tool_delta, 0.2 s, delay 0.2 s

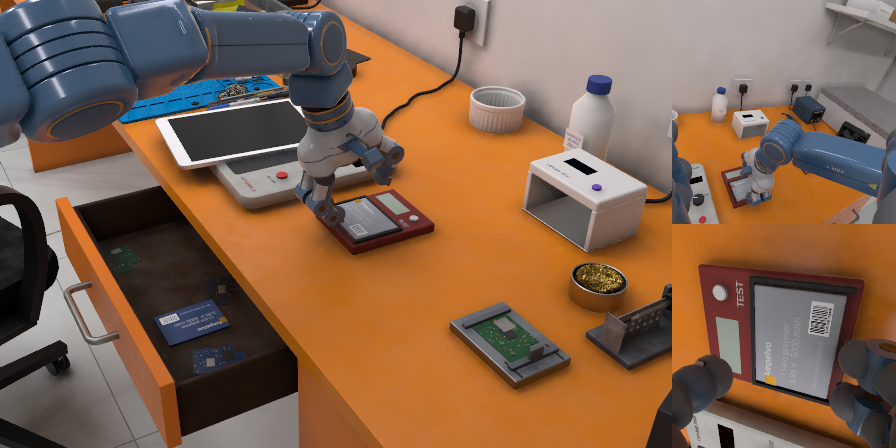R 34 510 889, 29 94 16, -83 33 -45, 57, tips 0 -40 110, 15 39 112, -15 39 112. L -240 147 909, 99 8 -8, -5 -32 -95, 115, tips 0 72 116, 15 -71 117, -15 -71 117. Camera 1321, 1 53 85, 100 -2 0

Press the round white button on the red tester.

R500497492500500500499t500500500i500500499m500500500 L500500500
